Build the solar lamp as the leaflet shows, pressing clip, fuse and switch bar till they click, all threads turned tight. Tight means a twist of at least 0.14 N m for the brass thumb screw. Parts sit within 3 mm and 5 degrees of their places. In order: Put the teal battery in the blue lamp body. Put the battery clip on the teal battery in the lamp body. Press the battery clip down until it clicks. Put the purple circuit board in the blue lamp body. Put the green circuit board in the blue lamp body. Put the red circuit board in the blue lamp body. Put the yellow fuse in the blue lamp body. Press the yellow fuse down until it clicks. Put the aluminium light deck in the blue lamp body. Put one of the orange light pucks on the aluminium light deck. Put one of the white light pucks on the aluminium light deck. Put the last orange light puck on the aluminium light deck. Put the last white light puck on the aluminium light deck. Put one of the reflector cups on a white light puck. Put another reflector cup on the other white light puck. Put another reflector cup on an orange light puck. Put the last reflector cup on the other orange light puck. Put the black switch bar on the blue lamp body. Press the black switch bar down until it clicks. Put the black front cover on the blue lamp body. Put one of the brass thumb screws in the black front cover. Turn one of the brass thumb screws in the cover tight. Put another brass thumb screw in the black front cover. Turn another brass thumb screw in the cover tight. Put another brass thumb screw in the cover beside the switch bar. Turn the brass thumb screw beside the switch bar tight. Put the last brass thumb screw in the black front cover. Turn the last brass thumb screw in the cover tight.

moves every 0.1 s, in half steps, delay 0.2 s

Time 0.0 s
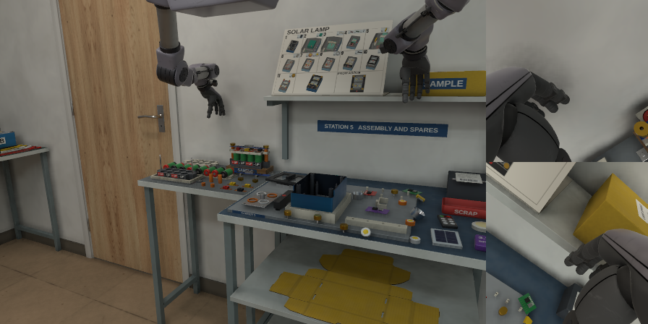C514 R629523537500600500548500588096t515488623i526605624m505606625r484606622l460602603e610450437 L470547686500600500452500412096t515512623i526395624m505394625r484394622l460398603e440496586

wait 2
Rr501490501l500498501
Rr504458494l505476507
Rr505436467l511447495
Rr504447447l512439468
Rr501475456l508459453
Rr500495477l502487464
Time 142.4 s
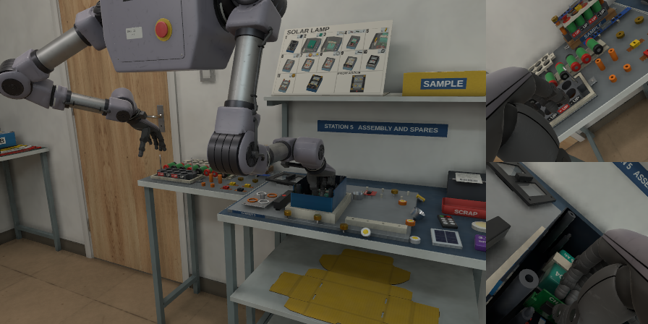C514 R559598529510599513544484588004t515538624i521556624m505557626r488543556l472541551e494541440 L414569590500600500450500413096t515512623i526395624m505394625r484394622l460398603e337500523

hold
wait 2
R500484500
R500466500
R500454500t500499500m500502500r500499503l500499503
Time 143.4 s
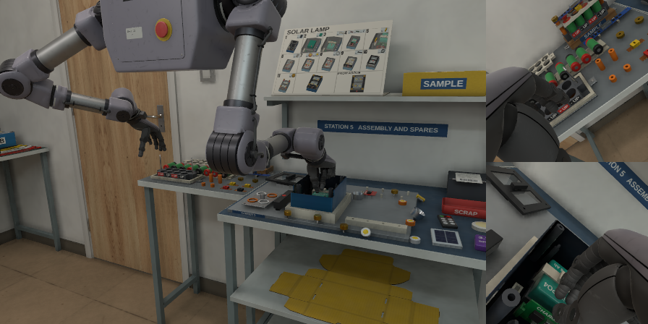C514 R559590529510599513544484588006t515537624i521557625m505558626r488541560l472540554e493541439 L414569590500600500450500413096t515512623i526395624m505394625r484394622l460398603e337500523

R502500501r500500503l500499504
Rl500499503
Rt500495501i501507502m500497497
Rt500481503i502522504m500487485
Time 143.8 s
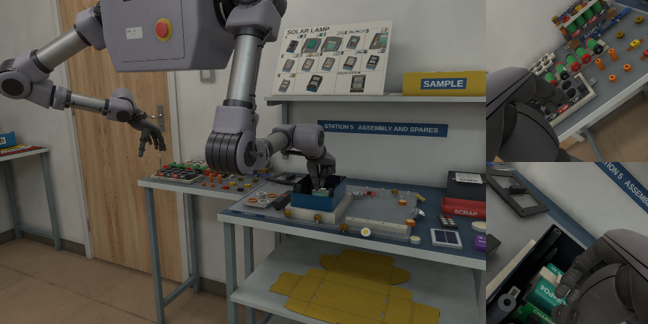C514 R559589529510599513544484588007t515536625i521558625m505558626r489540565l473538559e493541439 L414569590500600500450500413096t515512623i526395624m505394625r484394622l460398603e337500523

Rt500464501i504537501m500483466
Rt500459498i504538497m500489456
Rt500469496i502526496m500499465
Rt500483496m500503482
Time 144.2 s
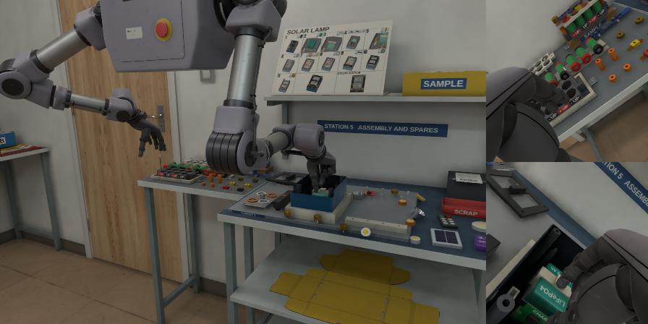C514 R559589529510599513544484588037t515512627i524586629m505542601r489540566l473538560e493541439 L414569590500600500450500413096t515512623i526395624m505394625r484394622l460398603e337500523

hold
hold
hold
hold
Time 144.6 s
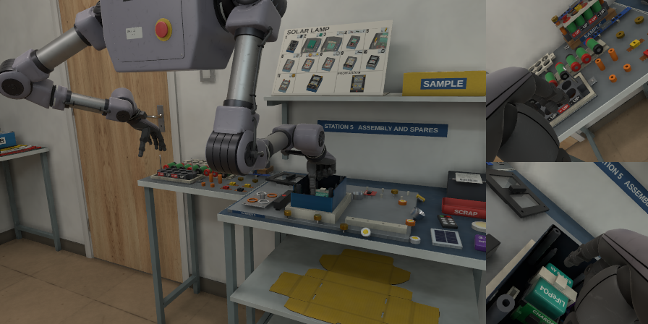C514 R559589529510599513544484588071t515488623i526605625m505544575r489540566l473538560e493541439 L414569590500600500450500413096t515512623i526395624m505394625r484394622l460398603e337500523

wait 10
R515478510499502502500t500509502i499494501
R536460522498504504500t500513502i499491501
R567458540496506503500t500515501i499488501
R588466552494508504500t500512495i499489498
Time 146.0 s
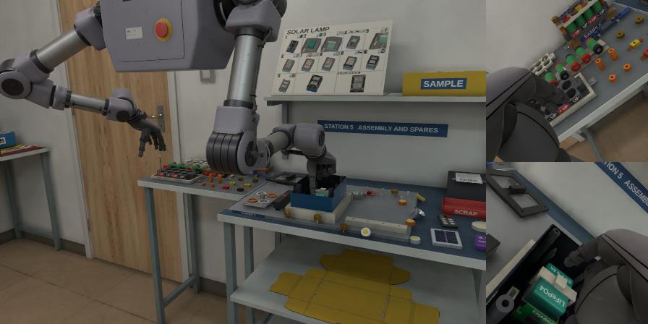C514 R561587530509599513545484588066t515492624i525601626m505544575r489540566l473538560e497542441 L414569590500600500450500413096t515512623i526395624m505394625r484394622l460398603e337500523

R598474559493510505500t500510491i499489494
R600480560495510506500t500510487i499490489
R598488559496510505500t500510488i499490486
R598500559494510504500t500504493i499491489
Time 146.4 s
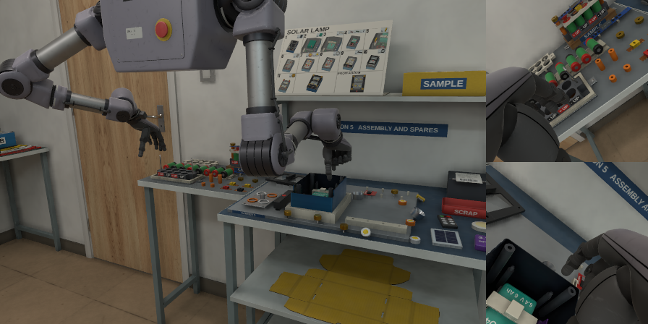C514 R578580541506599508551490586041t515508619i524585622m505544575r489540566l473538560e519546453 L414569590500600500450500413096t515512623i526395624m505394625r484394622l460398603e337500523

R591524555494510504500t500504496i500496494
R585548553496510505500t500499500i500501500
R579568548496508505500t501505498i500497499m500500499r500500499l500500499
R574574545496508503500t500502499i500498500r500501500l500499500
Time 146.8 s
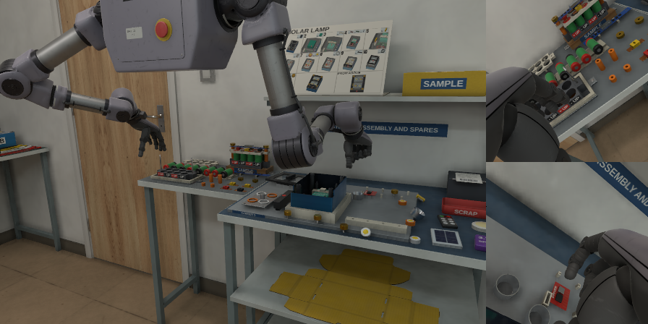C514 R598582553503600504557495582029t515516609i524576609m505544575r489540566l473538560e535544469 L414569590500600500450500413096t515512623i526395624m505394625r484394622l460398603e337500523

R561574539497506501500
R546568529497504501500r500500501
R525548517
Rl500501500
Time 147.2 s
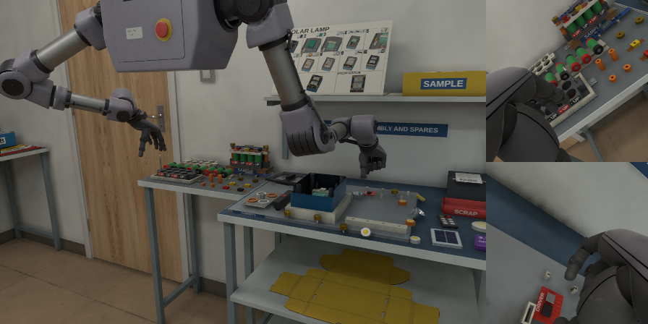C514 R612597561500600501561499579026t515518608i523574610m505544574r489541566l473537560e543539484 L414569590500600500450500413096t515512623i526395624m505394625r484394622l460398603e337500523

R498506499501500498500
hold
hold
R499522502500502500500
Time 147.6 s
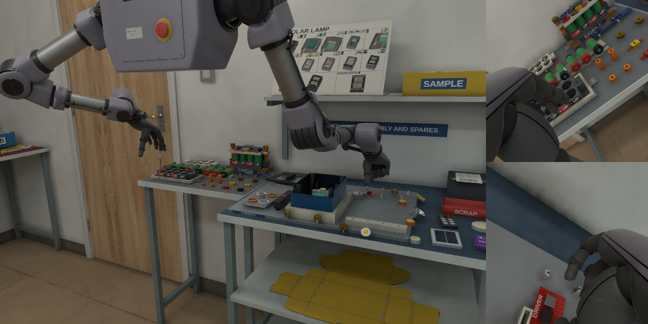C514 R614601562500600501561499579026t515518608i523574610m505544574r489540566l473538560e543539486 L414569590500600500450500413096t515512623i526395624m505394625r484394622l460398603e337500523

R499542502498502499500
R497546501
R500532500
R500518500
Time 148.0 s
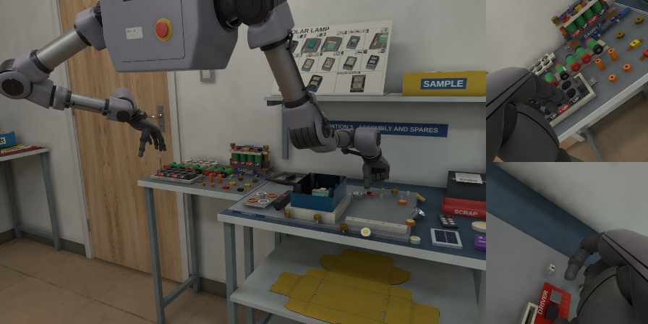C514 R614607563500600500562500578026t515518608i523574610m505544574r489540566l473538560e543538489 L414569590500600500450500413096t515512623i526395624m505394625r484394622l460398603e337500523

hold
hold
Rt500503500i500498500
Rt500506500i499495500
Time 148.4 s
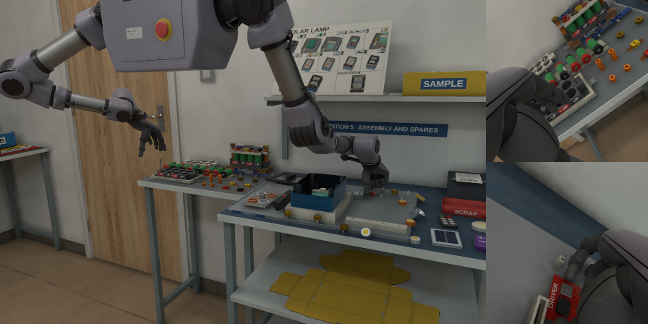C514 R614610563500600500562500578026t515518608i523574610m505544574r489540566l473538560e543538490 L414569590500600500450500413096t515512623i526395624m505394625r484394622l460398603e337500523

hold
Ri499495500
Ri499495500
Ri499495500
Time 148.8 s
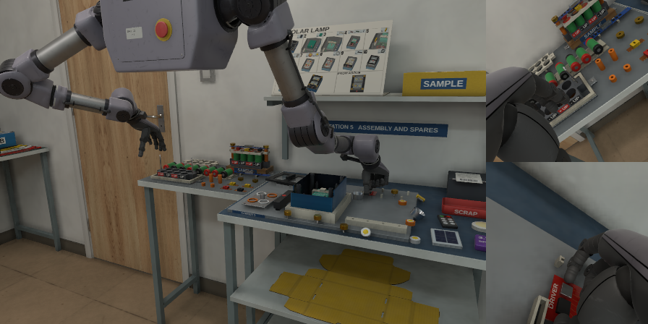C514 R614610563500600500562500578018t515523608i523570610m505544574r489540566l473538560e543538490 L414569590500600500450500413096t515512623i526395624m505394625r484394622l460398603e337500523

Rt500501500i499495500
Rt500499500i500499499r500500499
Rt501502499i500498498m500500497r500500497l500500497
Ri500498498
Rt501505499i500496499m500500497r500500497
